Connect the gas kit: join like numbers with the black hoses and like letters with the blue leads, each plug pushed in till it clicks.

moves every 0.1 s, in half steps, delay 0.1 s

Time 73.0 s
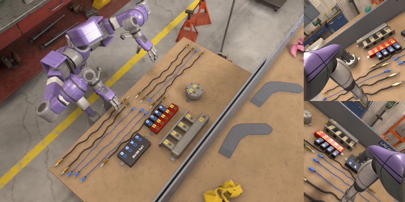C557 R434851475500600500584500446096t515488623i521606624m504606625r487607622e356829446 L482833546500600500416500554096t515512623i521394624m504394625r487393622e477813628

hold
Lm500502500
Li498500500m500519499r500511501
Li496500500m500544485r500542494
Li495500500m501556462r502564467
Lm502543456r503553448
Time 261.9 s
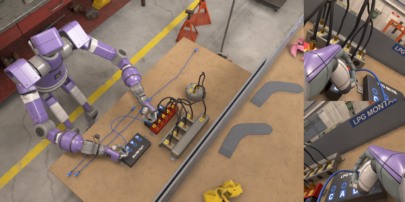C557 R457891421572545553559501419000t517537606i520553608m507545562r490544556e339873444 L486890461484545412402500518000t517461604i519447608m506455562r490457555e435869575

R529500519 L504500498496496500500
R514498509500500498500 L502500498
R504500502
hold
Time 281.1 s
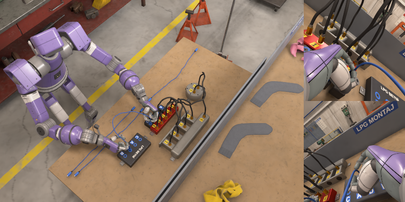C557 R456879427578540547552500414009t518530606i518564608m506543574r490540566e337878448 L488893464486540409401488510000t518461605i519447607m507455563r490458556e426879570

hold
hold
hold
L498522504
L496532506
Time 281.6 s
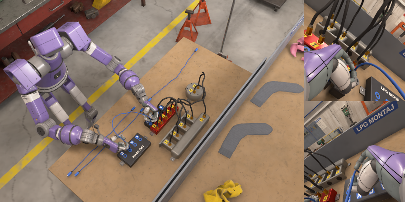C557 R456879427578540547552500414009t518530606i518564608m506543574r490540566e337878448 L488893464486540409401488510000t518461605i519447607m507455563r490458556e426879570

L496540506
R502502500 L496546506
hold
L498536504
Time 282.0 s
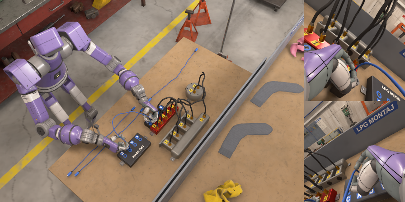C557 R456878427578540547552500414009t518530606i518564608m506543574r490540566e337878448 L488894464486539409401490510000t518461604i519447606m507455563r490458556e425880570

L500522502
L502508502e506494504
L502506500
hold
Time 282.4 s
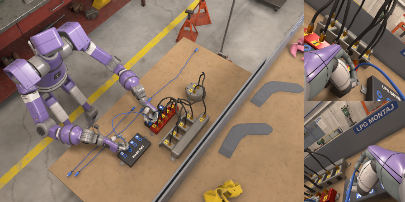C557 R456879427578540547552500414009t518530606i518564608m506543574r490540566e337878448 L488894464486540409401489510000t518461605i519447606m507455563r490458556e426879570

hold
hold
L500506502
hold
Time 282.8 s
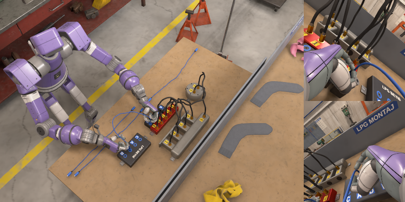C557 R457878427578540547552500414009t518530606i518564608m506543574r490540566e337878448 L488894464486540409401488510000t518461605i519447606m507455563r490458556e426879570

Rt500498500i500501500 Lr500499500
R500500500t499496500i499504500 L500506502502500498500t502485491i503514491m500500501r500500502
L500504502t500498498i500500498m500501506r500501505
L500504502500500494500t500510502i498488501m500502508r500502508
Rt500499500 L500506502498500490500t500513503i498485501m500501506r500500507
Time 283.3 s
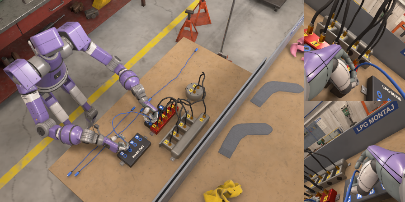C557 R457878427578540547552500414014t517527606i517567608m506543574r490540566e337878448 L488894464486541410401489510000t518462605i519446607m507456565r490458558e426879570

R498500498 L502504504499500488500t500514503i498484501r500501505
R494496498 L502498506499500488500t500507501i499492501m500499504r500500502
R484494495498502502500 L499494516502500490500t500501499i500499500r500501502
R472494495498504504500t500501500i500499500 L495490526504502494500t500498499
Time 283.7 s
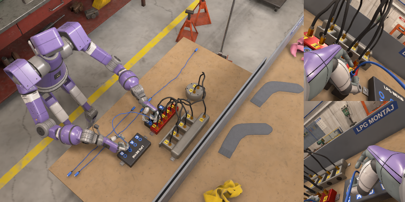C557 R456878427578540547552500414015t517526606i517568608m506543574r490540566e336878448 L489895465490541409401497510017t518476607i517430607m507457571r490459565e425880571

R456492502496510508500 L487486533510504496500t500497499
R443494512493514512500 L476488539516506497500t500492497i501507497m500500498r500500498
R435494517491518518500 L468490541522508497500t500499499i500502499m499500500r500501500
R429494519489518524500 L462492538528510495500t500494498i501507498m500500498r500500498
